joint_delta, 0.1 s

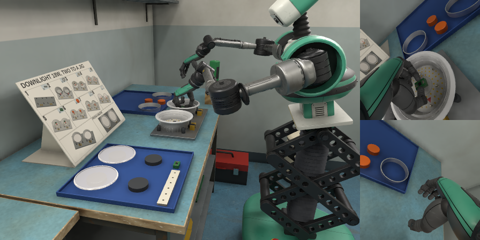R joints 94 70 -75 105 61 -70 47, 595 -334 900, 1 -1 -100, 98 -18 1, 64, tips 15 7 124, 21 86 125, 4 87 125, -13 87 121, -27 89 109. L joints 83 24 -79 102 38 -84 74, 557 -16 814, 0 -2 -100, -100 2 0, 6, tips 17 -32 106, 18 -61 108, 7 -45 63, -10 -43 56, -22 -42 51. Torso joints 164. Base. Camera 279 1168 1229, 22 -91 -36, -97 -24 0

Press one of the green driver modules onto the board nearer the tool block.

R500500500500500500500499t500500500i500500500m500500500r500499500l500500500 L495500497499495504502494t502486492i504517490m500500500r500500501l500500500 B500500500
